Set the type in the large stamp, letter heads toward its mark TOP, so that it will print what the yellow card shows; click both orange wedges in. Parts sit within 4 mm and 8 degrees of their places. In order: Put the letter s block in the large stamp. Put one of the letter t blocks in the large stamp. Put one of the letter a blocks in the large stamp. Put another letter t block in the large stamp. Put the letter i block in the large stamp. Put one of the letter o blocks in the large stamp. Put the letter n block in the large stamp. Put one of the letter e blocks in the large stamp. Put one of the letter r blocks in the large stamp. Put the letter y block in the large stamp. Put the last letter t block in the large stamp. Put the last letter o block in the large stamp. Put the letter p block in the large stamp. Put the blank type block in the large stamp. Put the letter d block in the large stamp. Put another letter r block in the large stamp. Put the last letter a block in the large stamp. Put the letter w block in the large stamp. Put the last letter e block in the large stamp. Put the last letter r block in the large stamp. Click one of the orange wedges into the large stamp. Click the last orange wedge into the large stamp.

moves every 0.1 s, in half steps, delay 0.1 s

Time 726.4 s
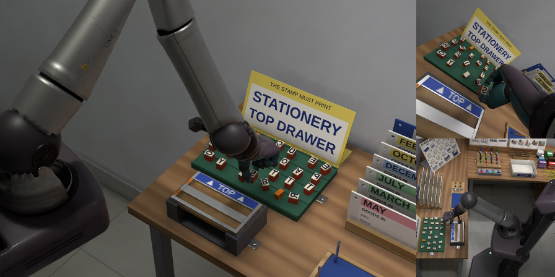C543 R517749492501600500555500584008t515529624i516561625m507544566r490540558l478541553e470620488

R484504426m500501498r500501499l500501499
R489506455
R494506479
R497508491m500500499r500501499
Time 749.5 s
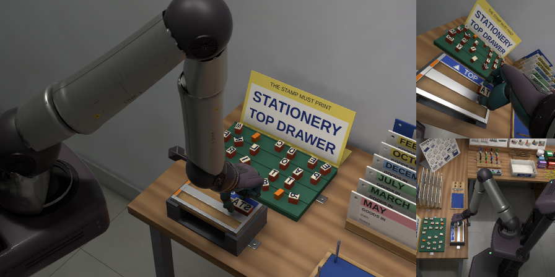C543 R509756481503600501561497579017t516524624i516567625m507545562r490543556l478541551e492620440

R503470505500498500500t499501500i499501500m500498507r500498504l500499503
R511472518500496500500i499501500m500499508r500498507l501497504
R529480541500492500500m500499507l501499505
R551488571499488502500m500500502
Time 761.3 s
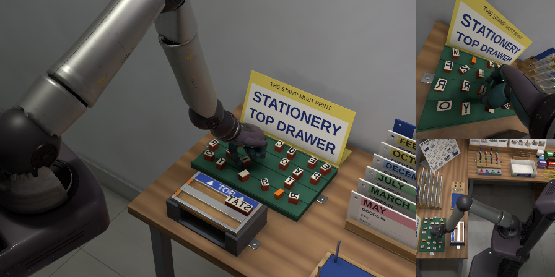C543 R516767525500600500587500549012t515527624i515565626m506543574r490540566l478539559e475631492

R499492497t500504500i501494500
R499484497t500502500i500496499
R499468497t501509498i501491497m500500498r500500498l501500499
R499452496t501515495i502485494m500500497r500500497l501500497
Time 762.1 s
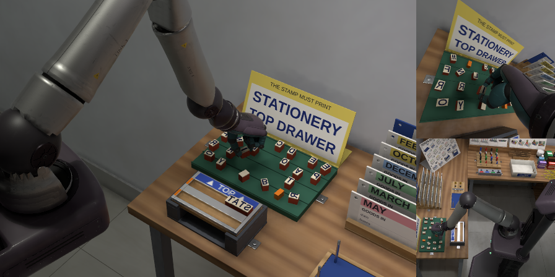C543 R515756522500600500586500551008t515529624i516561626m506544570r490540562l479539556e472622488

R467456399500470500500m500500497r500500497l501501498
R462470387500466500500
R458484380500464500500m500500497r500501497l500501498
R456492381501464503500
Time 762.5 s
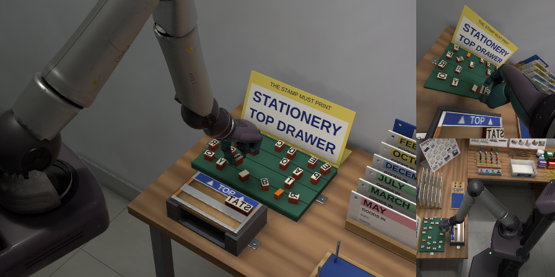C543 R509750506501600499576500564008t515529624i515561626m506544567r491540559l479540553e477613471

R457498390501466503500m500500497l500501498
R465502407501470503500r499501499l500501499
R475504433502478501500
R485506462m500501499r499501499
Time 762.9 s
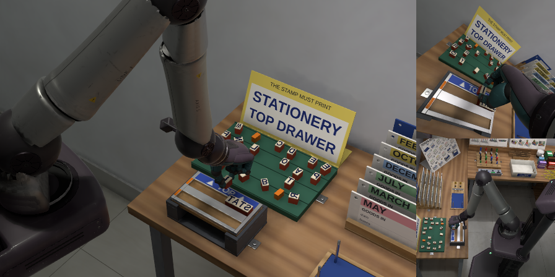C543 R503749489500600500563500578008t515529624i515561626m507544564r490541557l479542551e484611451

R491506481500494500500
R496508492
hold
R499504497
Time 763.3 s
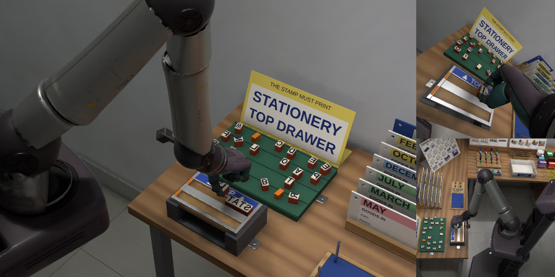C543 R502750486500600500560500580008t515529624i515561626m507545563r490542556l478542551e486612445

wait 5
R498500499
hold
hold
R500502500502502501500
R500508500504502499500
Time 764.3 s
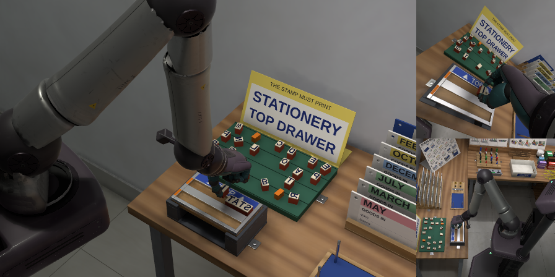C543 R502751486500600500560500580008t515529624i515561626m507545563r490542556l478542551e487613446

R501516498
R501522498
R501524498
R501522498500500500500
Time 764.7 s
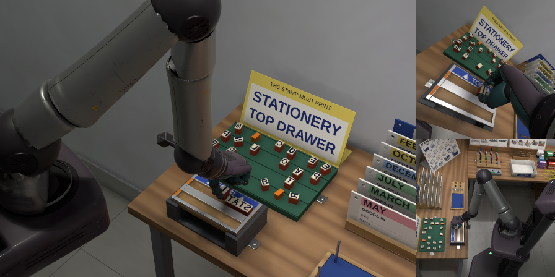C543 R502753486500600501561499579008t515529624i515561626m507545563r490542556l478542551e489616446

R501518496
R501512496
R501506496
R501502498
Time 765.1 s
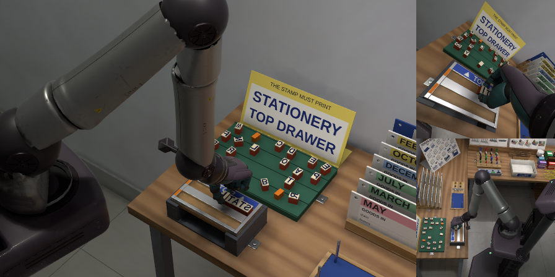C543 R503757485500600501561499579008t515529624i515561626m507545563r490542556l478542551e491619446

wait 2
Rt501514496i502487495r500501499
Rt501505499i501495499r500501500
Rt500499500i500501500r500499500
Rt500497500i500503500r500499500
Rt500495500i499505500
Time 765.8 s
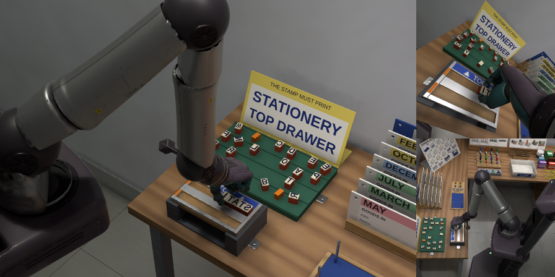C543 R503757485500600501561499579011t515528624i515562626m507545563r490542556l478542551e491619446

Rt500493500i499510499m500498503r500500503l501498502
Rt500496500i500507499m500499503r500499504l500499503
Rt500499500i500503500m500499507r500499507l501498505
Rt500502500m500499507l500499503
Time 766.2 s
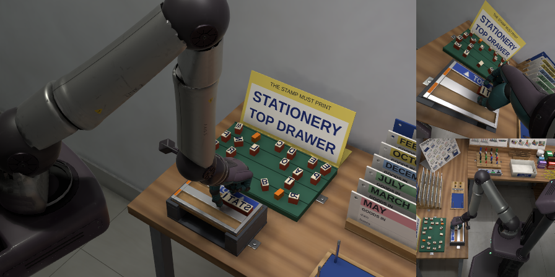C543 R503757485500600501561499579020t515522624i515571625m507544566r490541560l478541554e491619446

R499490497i500499500m500500506r500500504
R499482497m500500502r500500502l500500502
R498474499m500500502r500500502
R499470502m500500502
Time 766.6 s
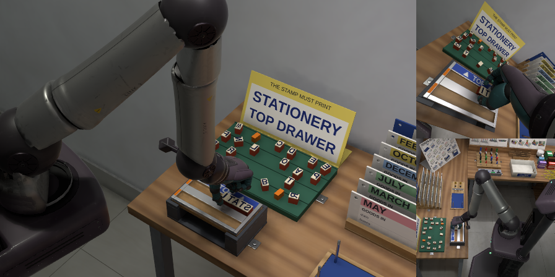C543 R503756485500600501561499579018t515524624i515570625m507543572r490540565l478540557e491618446

R509472511l500500502
R522478522
R546486546
R568492570l501499500
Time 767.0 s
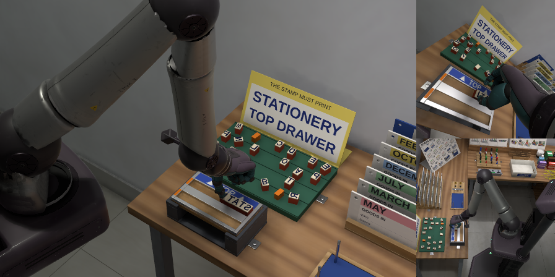C543 R505751487500600501561499579018t515524624i515570625m507543574r490540566l478540559e488614445

R590496594500498500500
R601500604
R607506612498498499500
R608518610
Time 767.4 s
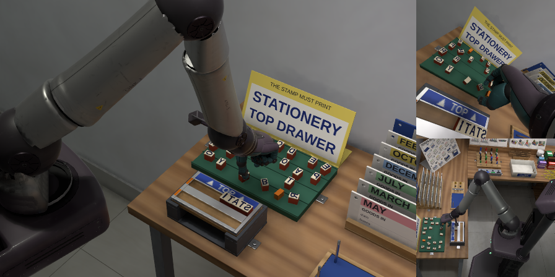C543 R520751502500600501560499580018t515524624i515570625m507543574r490540566l479539559e489617449

R600540603
R585556588
R558552561
R533536536
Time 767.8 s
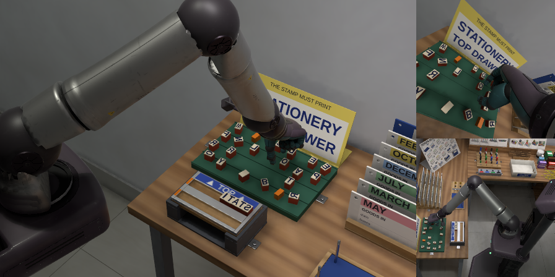C543 R536758519499600500560500580018t515524624i515570625m507543574r490540566l479539559e495629456

R514520515
R505514504
R500510500
R499508497
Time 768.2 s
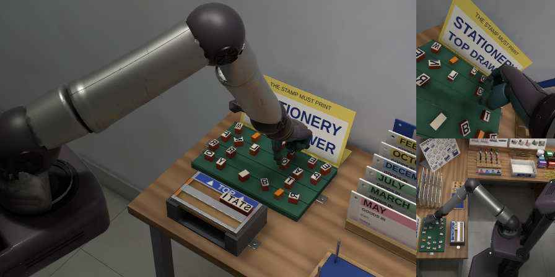C543 R539762522500600500560500580018t515524624i515570625m507543574r490540566l479539559e498636459

R498504499
hold
hold
hold
R501506498
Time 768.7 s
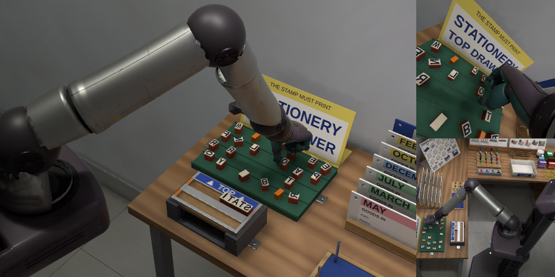C543 R539763522500600500560500580018t515524624i515570625m507543574r490540566l479539559e498637459

R501514498
R503520499
R501518498
R498512499
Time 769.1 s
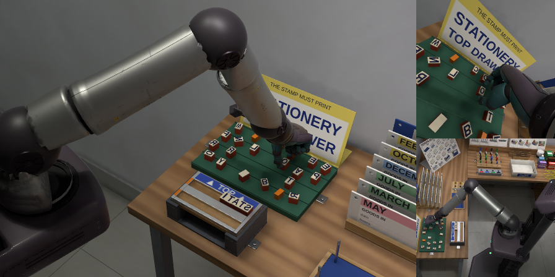C543 R539765522500600500560500580018t515524624i515570625m507543574r490540566l479539559e499638460

R498506499
hold
hold
hold
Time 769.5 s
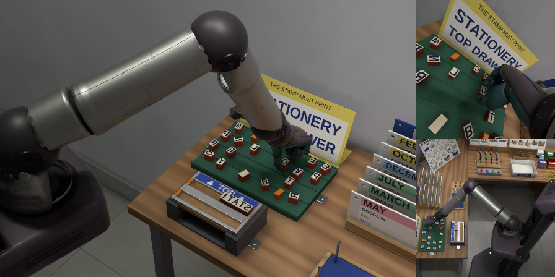C543 R539767522500600500560500580018t515524624i515570625m507543574r490540566l479539559e499640460

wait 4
R499500497t500505500i500496500
R499502497
Rt500505500i500496500
Rt500504500i500495500
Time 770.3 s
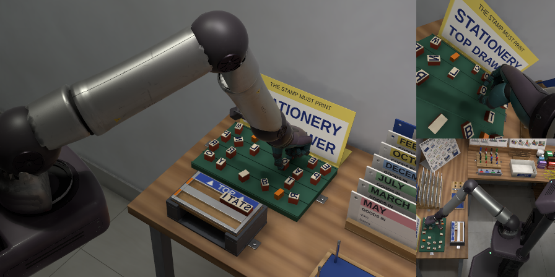C543 R539767522500600500560500580012t515528624i515567625m507543574r490540566l479539559e499640460

R498492499t500504500
R498484499t500504500i500495500
R498466499t500503499i501496499
R497452497t501510497i502490497m500500498r500500498l500501498
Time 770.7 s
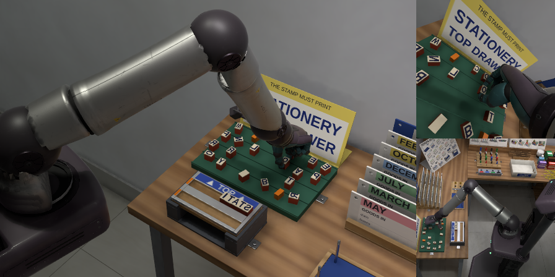C543 R539766522500600500560500580008t515530625i515564626m507543574r490540566l479539559e499639460

R488440490t501516494i502484494m500500497r500500497l500500497
R474434477t501517494i502484494m500500497r500500497l501500497
R446436453t501517495i502484495m500500497r500500497l501501498
R419442430i503484495m500500497r500500497l501501498
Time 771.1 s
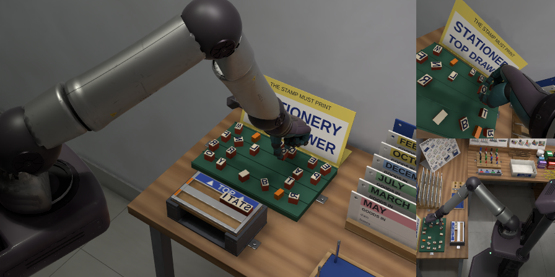C543 R538758521500600500560499580007t515531624i515563625m507543571r490540563l479539557e496632458

R396456410m500500497l500500498
R382470402m500500497r500500497l500500498
R376484396
R376494396t502516495m500500497r500501497l500501498
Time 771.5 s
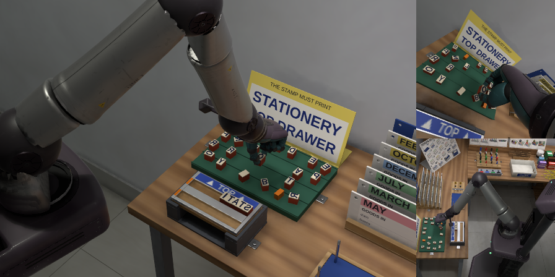C543 R520749506501600501560499580007t515532624i516563625m507543567r490540559l479540554e489618453

R387500401
R401502416m500500497l500501498
R431504440
R457506463m500501498r500501499l500501499
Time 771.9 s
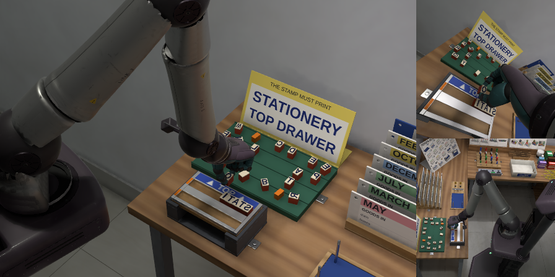C543 R504749492501600501560499580007t515532624i516563625m507543565r490541557l479541552e485612450

R480508483
R492508493
R497506497497500501500m500501500r499502499
hold
